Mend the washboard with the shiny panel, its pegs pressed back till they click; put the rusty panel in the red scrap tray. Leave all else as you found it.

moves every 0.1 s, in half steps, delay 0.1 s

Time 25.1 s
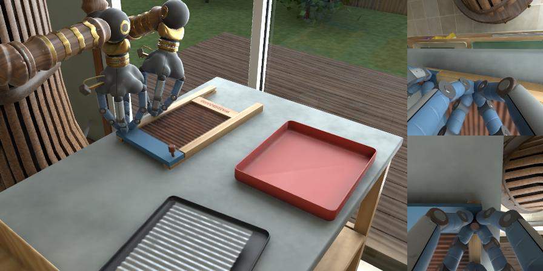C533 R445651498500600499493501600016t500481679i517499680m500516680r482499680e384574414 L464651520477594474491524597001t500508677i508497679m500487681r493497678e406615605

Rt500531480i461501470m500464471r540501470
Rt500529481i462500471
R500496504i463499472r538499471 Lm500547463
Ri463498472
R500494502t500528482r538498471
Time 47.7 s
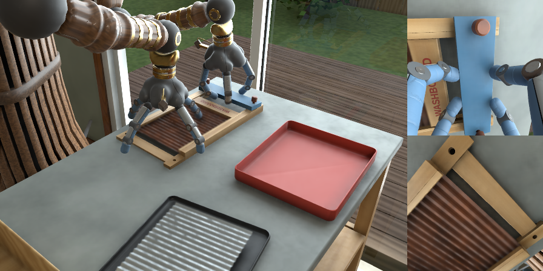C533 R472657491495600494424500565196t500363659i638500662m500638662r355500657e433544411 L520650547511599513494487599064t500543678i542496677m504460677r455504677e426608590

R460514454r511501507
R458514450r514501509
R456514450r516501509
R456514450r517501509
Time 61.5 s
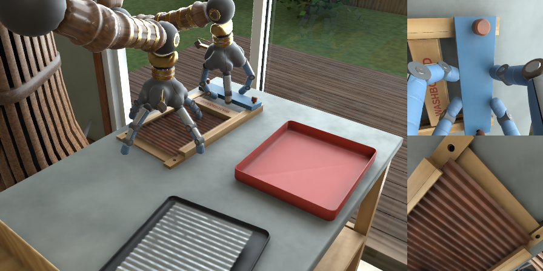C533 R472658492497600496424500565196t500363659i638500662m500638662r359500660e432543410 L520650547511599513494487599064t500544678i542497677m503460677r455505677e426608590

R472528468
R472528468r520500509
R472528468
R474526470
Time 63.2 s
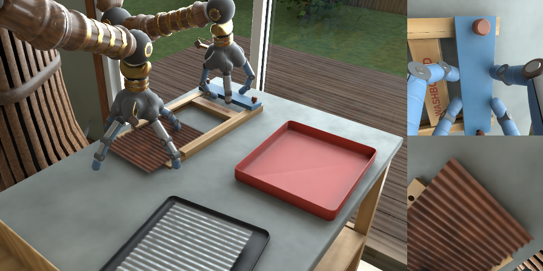C533 R456657473497600496424500565196t500363659i638500662m500638662r361500661e413534399 L520650547511599513494487599064t500544678i542497677m503460677r455505677e426608590

R452520444
R452520444
R454518444
R456512450480500518500r520500509e502508502
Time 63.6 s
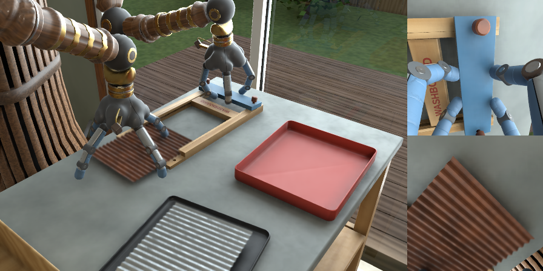C533 R448657464497600496424500565196t500363659i638500662m500638662r362500661e404528396 L520650547511599513494487599064t500544678i542497677m503460677r455505677e426608590

R472492466482500516500e492518502
R490472490486500514500e520506506
R510466514490500512500r510500505e548498508
R526466534494500504500r499500501
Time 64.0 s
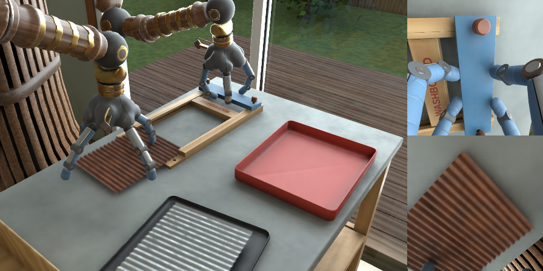C533 R446652461493600493424499565196t500363659i638500662m500638662r380500669e399527394 L520650547511598514494487599064t500544678i542498677m503461677r455505677e426608590

R536476550500500498500r486500494
R542488554506500496500r484500493
R534496542506500496500r487500493
R520498526
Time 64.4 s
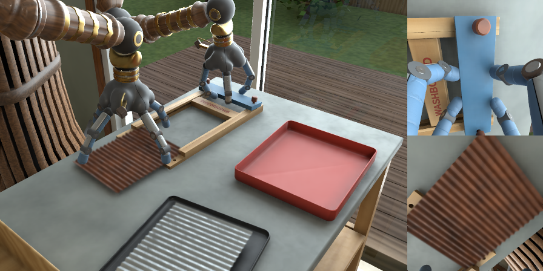C533 R454648471495600496424499565196t500364659i638500662m500638662r365500663e407531397 L520650547511599513494487599064t500544678i542498677m503460677r455505677e426608590

R510498514502500498500
hold
hold
hold
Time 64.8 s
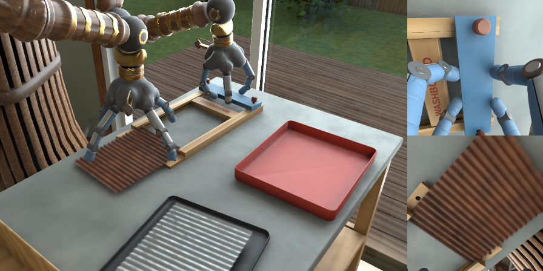C533 R456648472496600497424499565196t500363659i638500662m500638662r363500662e408532397 L520650547511598513494487599064t500544678i542498677m503460677r455505677e426608590

hold
Rr499500499
Rt500504504i501500499m500496503r498500499
Rt500512511i503500499m500487509
Rt500521516i506500497m500478514r494500498
Rt500524516i502500500m500476514r493500496
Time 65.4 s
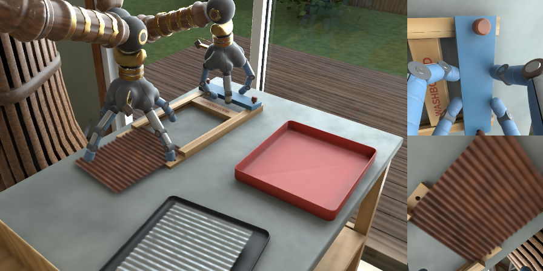C533 R456648472496600497424499565196t500374669i642500660m500628669r360500661e408532397 L520650547511598513494487599064t500544678i542498677m503460677r455505677e426608590

Rt500516510i504500497m500482510
Ri502500499
hold
Ri502500499r499500500
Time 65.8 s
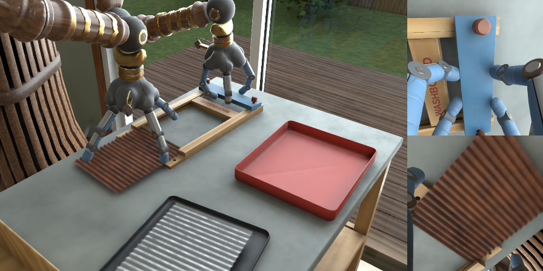C533 R456648472496600497424499565196t500391679i646500658m500610679r355500658e408532397 L520650547511598513494487599064t500544678i542498677m503460677r455505677e426608590

R498500500
R492508496
R486518490498500500500
R484526486
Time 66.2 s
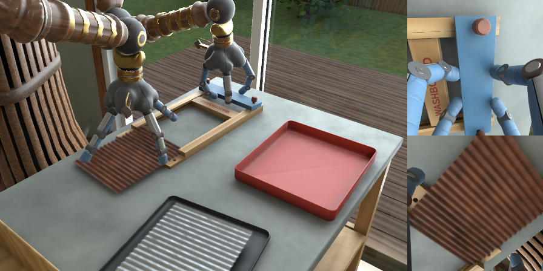C533 R455650471496600496424500565196t500390679i647500657m500610679r354500657e407532397 L520650547511598513494487599064t500544678i542498677m503460677r455505677e426608590

R484530486
R488528492500498498500
R494524498
hold
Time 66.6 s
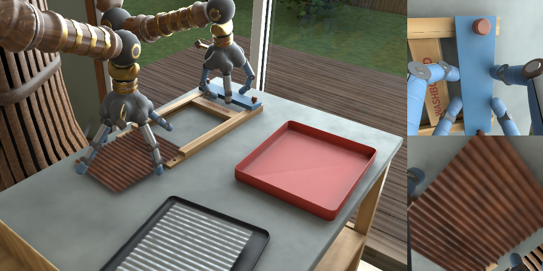C533 R452657469497600496424500565196t500390679i646500657m500610679r354500658e404535397 L520650547511598513494487599064t500544678i542498677m503460677r455505677e426608590

R500502502
Rt500503500m500497500
Rt500509500m500492500
Rt500512500m500488500
Rt500511500m500489500
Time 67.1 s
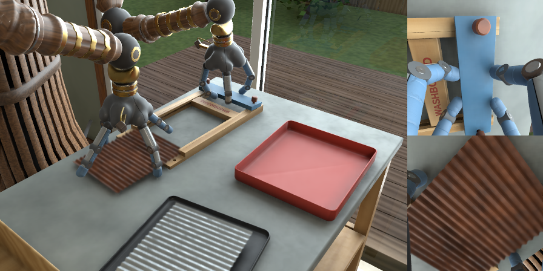C533 R452657469497600496424500565184t500399679i646500657m500602679r354500658e404535397 L520650547511598513494487599064t500544678i542498677m503460677r455505677e426608590

Rt500508500m500490500
Rt500505503i498500502m500487503r502500501
Rt500516505i495500505m500470505r505500504
Rt500526504i491500508m500455503r509500507
Rt500527503i491500507m500457502r508500506
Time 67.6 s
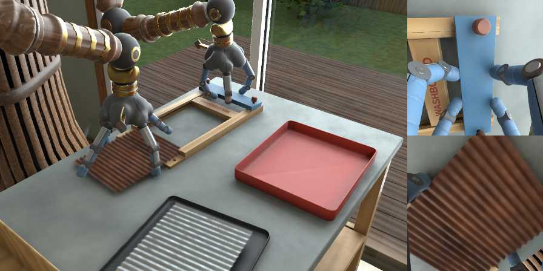C533 R452657469497600496424500565179t500400680i643500660m500598679r360500663e404535397 L520650547511598513494487599064t500544678i542498677m503460677r455505677e426608590

R500498500496500502500t500530501i492500506m500455500r506500504
R498496500494500504500i492500506r502500502
R496492498492498506500i492500505
R494490496490498508500i492500505r499500499
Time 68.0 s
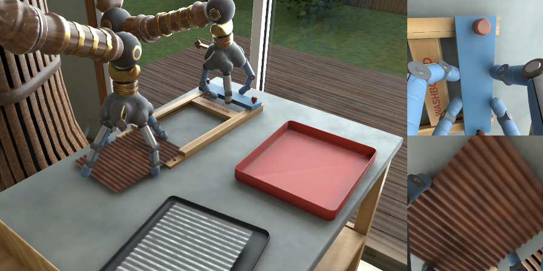C533 R452657468495600493424501564177t500401679i633500668m500598679r371500671e407535398 L520650547511598513494487599064t500544678i542498677m503460677r455505677e426608590

R488488488492498508500i493500504
R480484480494498506500i493500504r503500502
R480470480i493500504r505500503
R486458486500500500500
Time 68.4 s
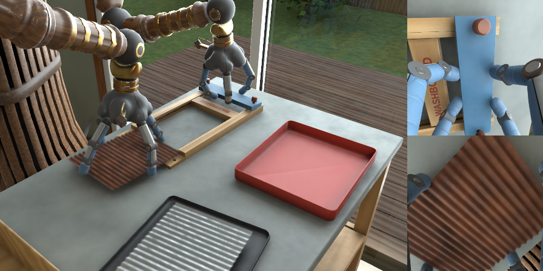C533 R449654464490599488423500563177t500401679i624500673m500598679r371500671e408530397 L520650547511598513494487599064t500544678i542498677m503460677r455505677e426608590

R490460492i496500502r502500501
R492472496i497500501r503500501
R496486500
Rt500530503i497500501r504500502
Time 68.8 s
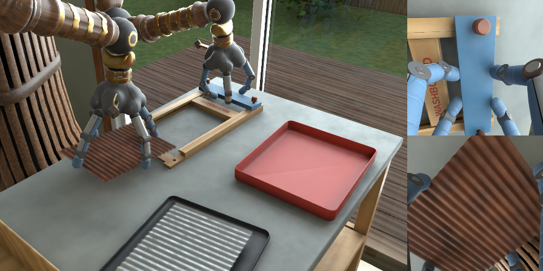C533 R447647462491599488423500563177t500401679i619500676m500597680r375500673e405525395 L520650547511598513494487599064t500544678i542498677m503460677r455505677e426608590

Ri496500501r506500503
R500498502
R502498502
R512496502m499456500r506500503
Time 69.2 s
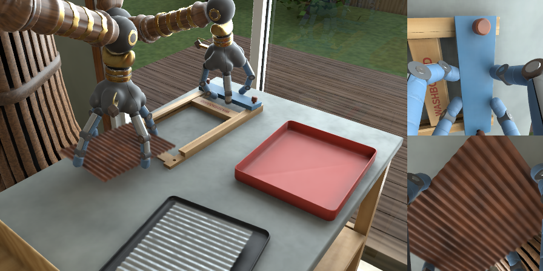C533 R447647462491599488423500563177t500401679i617500676m501597680r376500673e406525395 L520650547511598513494487599064t500544678i542498677m503460677r455505677e426608590

R528494502e512504504
R556490500e526502506
R580490500500498498500e546498512
R596488499e558494516
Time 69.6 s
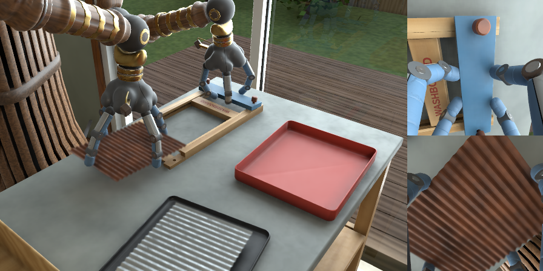C533 R459645462491599488422500563177t500401679i617500676m501597680r376500673e412525397 L520650547511598513494487599064t500544678i542498677m503460677r455505677e426608590

R602488499e560494518
R604488499502498498500e560496522
R606490499m497456500r507500503
R606492499
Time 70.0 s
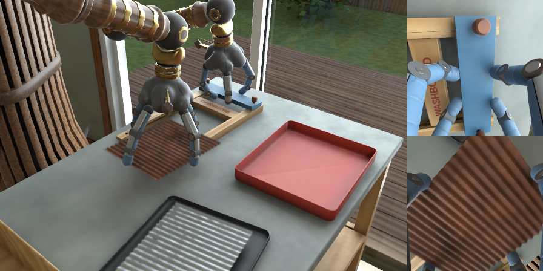C533 R482643461491599489422500562177t500401679i617500676m501597680r376500673e426524402 L520650547511598513494487599064t500544678i542498677m503460677r455505677e426608590

R604494499500498498500
R604496499r508500504
R604496499502498496500
R604496499e556510538
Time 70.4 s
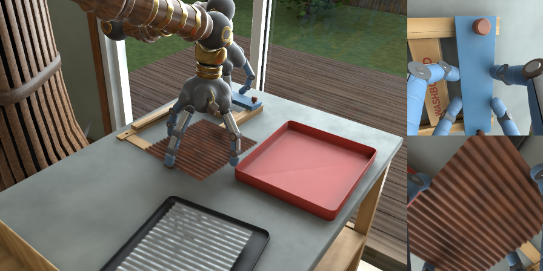C533 R506643461492599490421499561177t500401679i617500676m501597680r376500673e439526409 L520650547511598513494487599064t500544678i542498677m503460677r455505677e426608590

R604496497e562506544
R604496497500498496500e562510548
R604498497e560514552
R604500499e560516558
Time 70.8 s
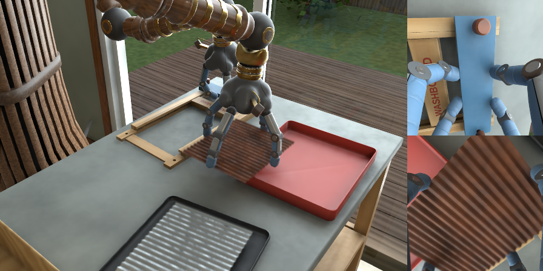C533 R529643460492599491420499560177t500401679i617500676m501597680r377500673e452528420 L520650547511598513494487599064t500544678i542498677m503460677r455505677e425608590

R604500499500498496500e562518564
R604502497e564518572
R604504497 Lm492509496r510494497
R598506499500498496500
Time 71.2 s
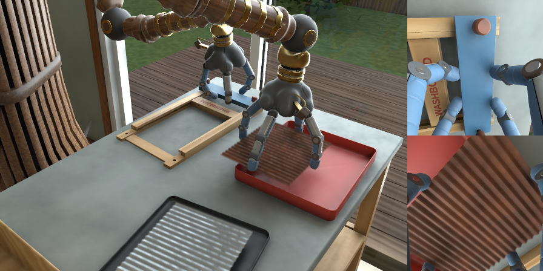C533 R553644460493599492420499560177t500401679i617500676m501597680r377500673e466532435 L520650547511598513494487599064t500544678i542498677m503461677r455505677e425608590

R586506498
R560504498
R538500498
R516498500
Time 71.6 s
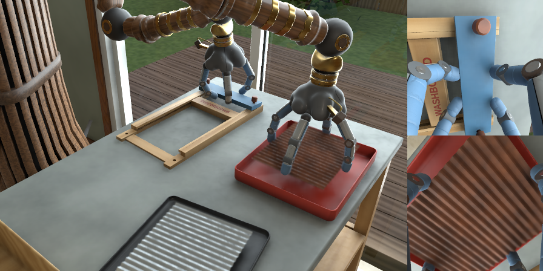C533 R567646459494600493419499559177t500401679i617500676m501597680r377500673e475537451 L520650547511598513494487599064t500544678i542498677m503461677r455505677e425608590

hold
hold
hold
R494504502
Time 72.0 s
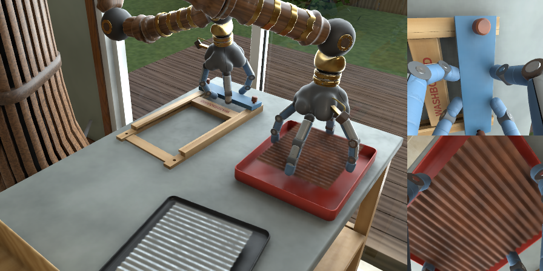C533 R568646459494600492419500559177t500401679i617500676m501597680r377500673e475537451 L520650547511598514494487599064t500544678i542498677m503461677r455505677e425608590

R492512502
R490522502e504512514
R492528502
R494528502m496456500
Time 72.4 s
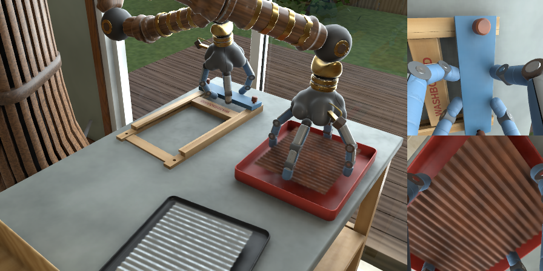C533 R567651459495600492419500559177t500401679i617500676m501597680r377500673e475539452 L520650547511598514494487599064t500544678i542498677m503461677r455505677e425608590

R496526504
R496522504
R498516500
R498508500
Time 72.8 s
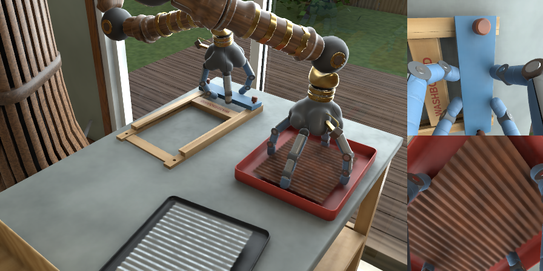C533 R567656459495600493419500559177t500401679i616500676m500597680r376501673e475542454 L520650547511598513494487599064t500544678i542498677m503461677r455505677e425608590

hold
hold
hold
R496504502t500515502i500500501m498478502r504500502
Rt500499500i501500500m500499500r500500501
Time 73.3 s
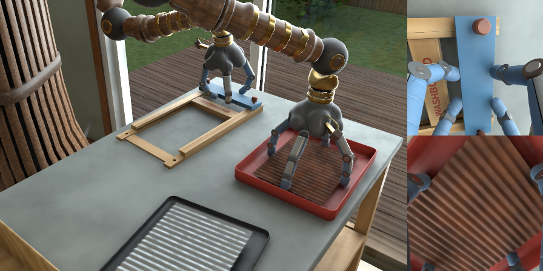C533 R567656459496600494419500559178t500401679i616500676m500598679r376501673e475543454 L520650547511598513494487599064t500544678i542498677m503461677r455505677e426608590

Ri499500500m500501500r501500500 Lt500491497m493508497
Rt500498500i500500499m500501500r501500500
Rt500499501m500502501r501500500
Rt500497500i502500499m500503500r499500500
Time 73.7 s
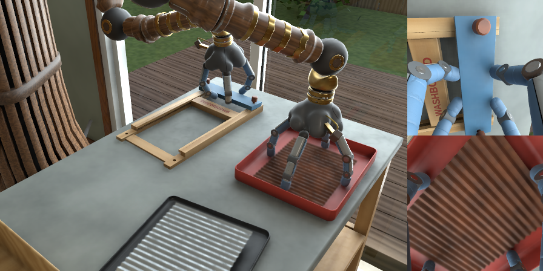C533 R567656459496600494419500559182t500398679i616500676m500600679r375501672e475543454 L520650547511598513494487599064t500544678i542498677m503461677r455505677e425608590

Rt500494500i512500494m500510500r491499495
Rt500494499i521500489m500511499r490499494
Rt500495500i519500489m500508500r485499490
Ri514500490m500502500r484499488
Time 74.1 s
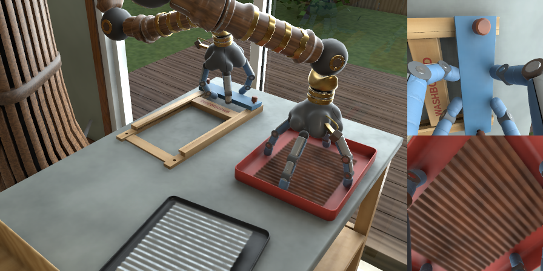C533 R567657459495600493419500559196t500391679i631500669m501611679r365500666e475543455 L520650547511598513494487599064t500544678i542498677m503461677r455505677e425608590

R496492502t500498500i509500493r485499488
R496480500i510500493m499499500r494500494
R496462500i513500490r497500497
R496446500t500501500i513500489r496500497
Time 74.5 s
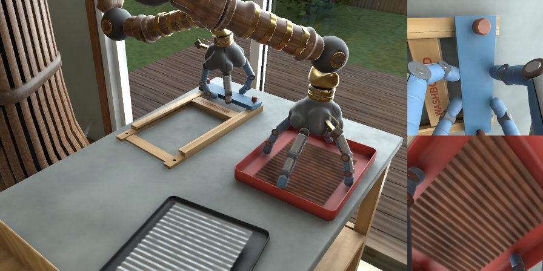C533 R566653459495600492419500559196t500390679i640500662m500610679r357500660e475540452 L520650547511598513494487599064t500544678i542498677m503461677r455505677e425608590

R482450486500498500500t500501500i507500494r494500495e490468462
R458470462502498500500i503500498r495500496e470474438
R440488442504498500500r499500499e454486424
R430498430504496500500
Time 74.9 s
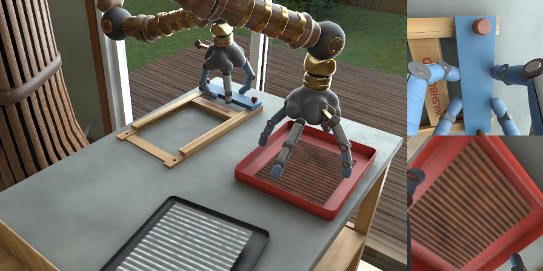C533 R559646451495600492418501558196t500391679i647500656m500610679r353500657e467534437 L520650547511599513494487599064t500544678i542498677m503461677r455505677e425608590

R428498426502496498500
R426500426502496500500r498500498
R426500428504496500500e434496436
R426500428504496500500e436492442
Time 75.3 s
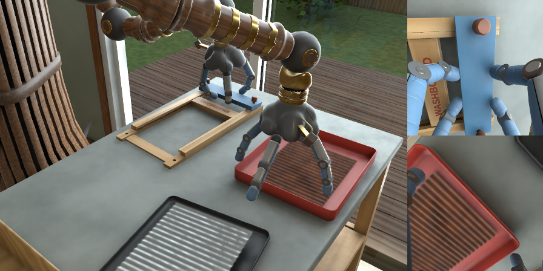C533 R543646435497600494416501555196t500391679i646500657m500610679r356500660e451532420 L520650547511598513494487599064t500544678i542498677m503461677r455505677e425608590

R426500426502496500500e432494446
R426500424502496500500e428496450
R428500426502496500500e430498456
R428500426502496500500e428496460
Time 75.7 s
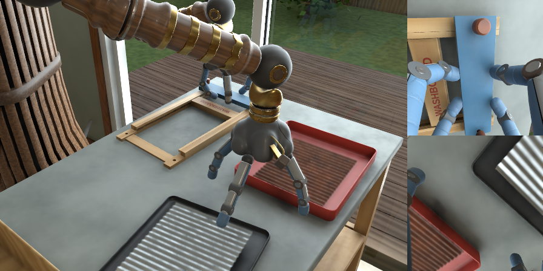C533 R527647418498600496414501552196t500391679i646500657m500610679r356500660e435530408 L520650547511598513494487599064t500544678i542498677m503461677r455505677e425608590

R426500428504496500500e428498464
R426500426504496500500e430498468
R426500426502496498500e430496470
R426500426502496498500
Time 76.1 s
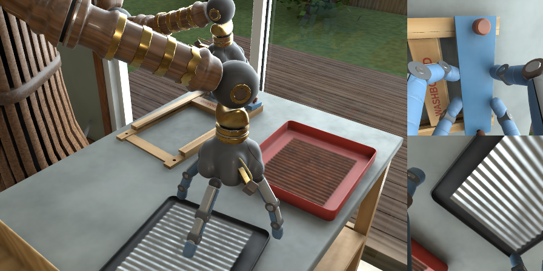C533 R510647402500600498413501549196t500391679i646500657m500610679r356500660e418529400 L520650547511598513494487599064t500544678i542498677m503461677r455505677e425608590

R430498428502496500500
R434498434502496500500
R446500448
R464500466
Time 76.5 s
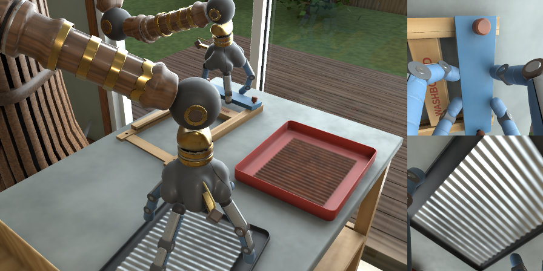C533 R496647387500600500411500546196t500391679i646500657m500610679r356500660e403529396 L520650547511598513494487599064t500544678i542498677m503461677r455505677e426608590

R482498484500500500500
Re502496500
hold
hold
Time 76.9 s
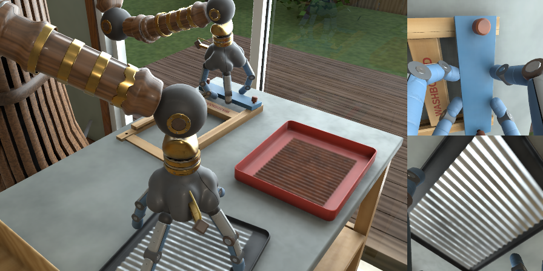C533 R494647385501600500411500546196t500391679i646500657m500610679r356500660e402528395 L520650547511598513494487599064t500544678i542498677m503461677r455505677e426608590

R498498502
hold
hold
R498496502
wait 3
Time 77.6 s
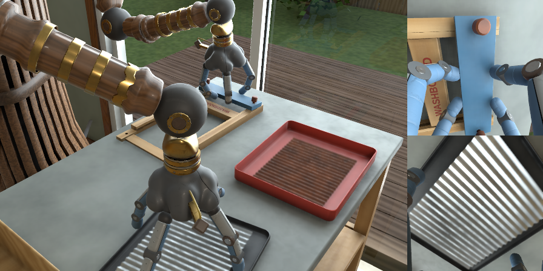C533 R494647384500600500411500546196t500391679i646500657m500610679r356500660e402528395 L520650547511598513494487599064t500544678i542498677m503461677r455505677e426608590

R498508504
R498516504
R498522504
R500524502
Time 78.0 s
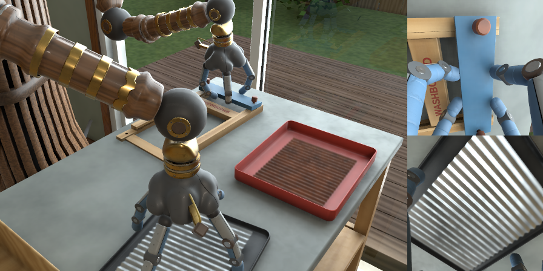C533 R494651385500600500411500546196t500391679i646500657m500610679r356500660e402530396 L520650547511598513494487599064t500544678i542498677m503461677r455505677e426608590

R500522502
R498516502
R498508502
hold
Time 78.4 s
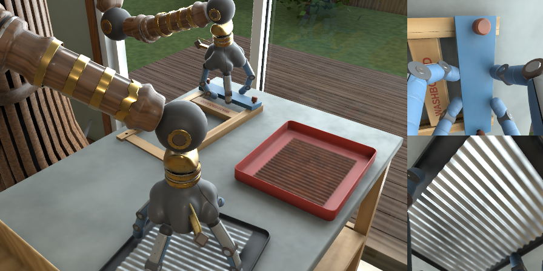C533 R494655385500600500411500546196t500391679i646500657m500610679r356500660e403533397 L520650547511598513494487599064t500544678i542498677m503461677r455505677e426608590

hold
Rt500503500m500497500r498500498
Rt500509500m500491500
Rt500512500m500488500 Lm494507497
Rt500510500m500489500
Rt500507500m500490500
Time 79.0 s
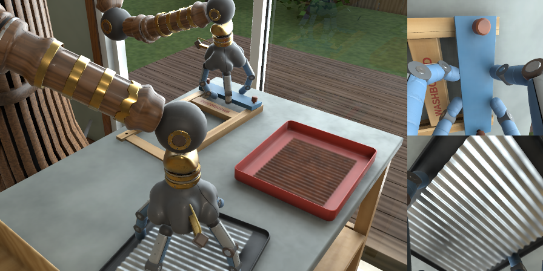C533 R494655385500600500411500546181t500400679i646500657m500601679r357500661e403533397 L520650547511598513494487599064t500544678i542498677m503461676r455505677e426608590

Rt500504502i498500502m500487503r498500498
Rt500516504i495500505m500470504r502500501
Rt500527504i491500508m500456503r506500505
R498494502i491500507m500459503r507500506
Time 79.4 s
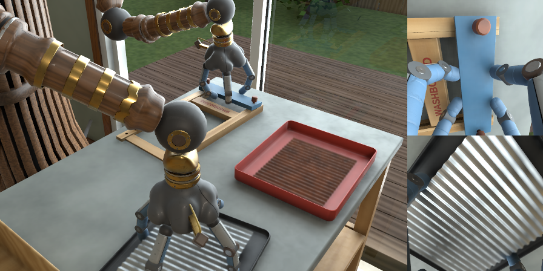C533 R494655385501600500411501546178t500399679i642500661m500596680r362500665e403533396 L520650547511598513494487599064t500544678i542498677m503460676r455505677e426608590

R498484502498500502500t500533502i492500506m500457500r506500504
R500472502i492500506r505500504
R500466502496500502500i492500505r505500503
R498466504496500504500t500530502i492500505m500455500r506500504e510474496
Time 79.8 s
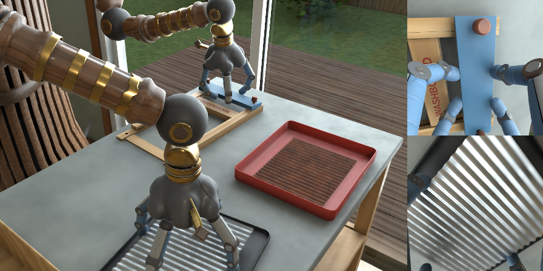C533 R494650385499600498411501546177t500401680i632500669m500598679r369500669e403530396 L520650547511598513494487599064t500544678i542498677m503460676r455505677e426608590

R500478504
R500490502t500530502i493500504r505500503
R498498502500500500500i493500504
hold
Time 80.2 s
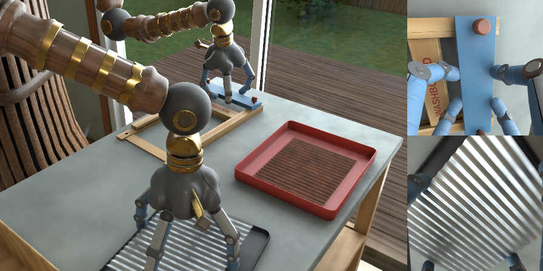C533 R494648385498600497411500546177t500401680i624500673m500597679r375500673e403527395 L520650547511598513494487599064t500544678i542498677m503460676r455505677e426609590

R498496504i495500502r502500501
R494494512
R486492524498502500500
R472488542498504500500i494500503r503500501
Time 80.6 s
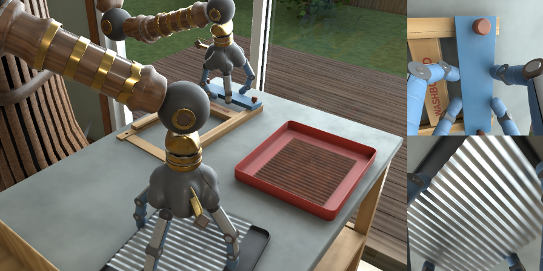C533 R492648387498600496412500547177t500401679i623500674m499597679r376500674e402527395 L520650547511598513494487599064t500544678i542498677m503460676r455505677e426609590

R462482560498504502500
R454480574498506502500e474478492
R450482582498508502500i493500503m502455500r505500503
R448488586498506502500r506500503
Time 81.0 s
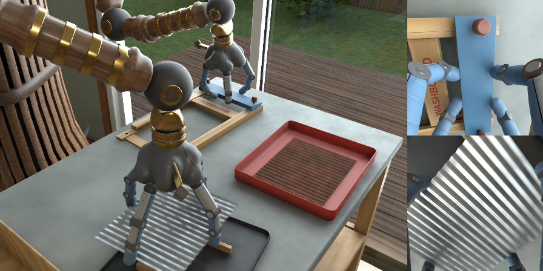C533 R483644402497600494414501551177t500401679i622500674m499597679r376500673e395522393 L520650547511598513494487599064t500544678i542498677m503460676r455505677e426608590

R449490586498506504500
R446494586498508504500
R446496586498508504500
R446498586498506504500
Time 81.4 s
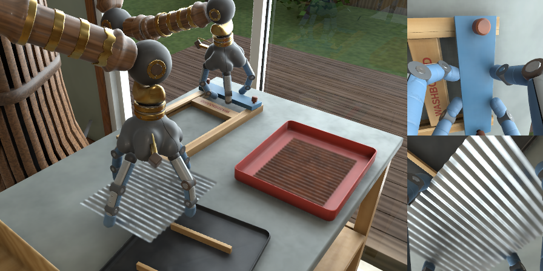C533 R471643420495600492417501556177t500401679i622500674m500597679r377500674e390522392 L520650547511598513494487599064t500544678i542498677m503460676r455505677e426608590

R449498586498506502500
R447500586498506502500
R446500584498506504500
R448506584496506504500
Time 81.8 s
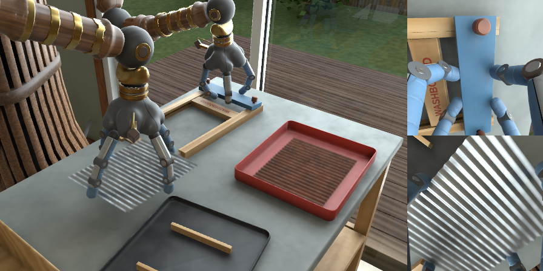C533 R460643439494599490420501560177t500401679i622500674m500597679r377500674e389526393 L520650547511598513494487599064t500544678i542498677m503460676r455505677e426608590

R450510584496508504500
R450512582498508504500
R454514578498506502500
R468518564
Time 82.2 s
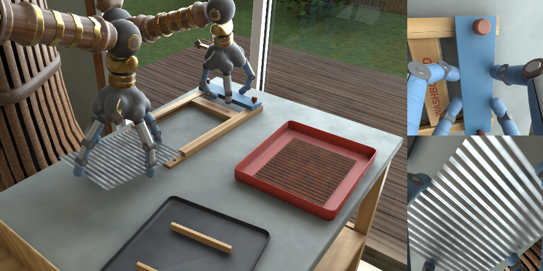C533 R449646456492599488423502564177t500401679i622500674m500597679r377500674e391535395 L520650547511598513494487599064t500544678i542498677m503460676r455505677e426608590

R486520550500502502500
R500520534
R506516522
R504508510 Lt500490497m494506498
